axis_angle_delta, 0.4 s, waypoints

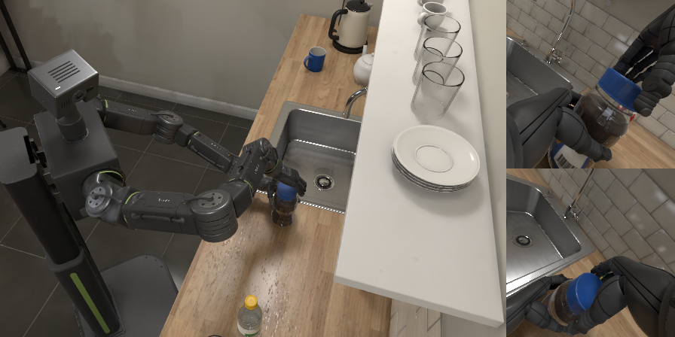R 579 -281 161, 0 0 -100, 88 -48 0, 81, tips 13 -8 104, 18 89 104, 3 89 105, -11 86 102, -23 84 88. L 580 -285 80, -9 -96 -26, -100 9 0, 71, tips 12 1 105, 18 -87 105, 4 -79 106, -10 -79 103, -23 -81 89. Camera 60 -933 1184, 34 57 -75, 88 -48 4

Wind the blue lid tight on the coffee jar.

right position: 0.0 -0.3 -0.1; rotation: 0.00 0.01 1.00 47.3; thumb: 0.0 0.0 0.0; index: 0.0 -0.3 0.1; middle: 0.0 -0.3 0.0; ring: 0.0 0.0 0.0; little: 0.0 0.0 0.0
left position: 0.1 0.0 -0.2; rotation: 0.15 0.90 0.41 0.4; gripper: 5.6; thumb: 0.0 -3.4 -0.2; index: -0.1 1.6 0.3; middle: 0.0 1.4 -0.1; ring: -0.1 0.8 0.0; little: 0.0 0.0 0.0
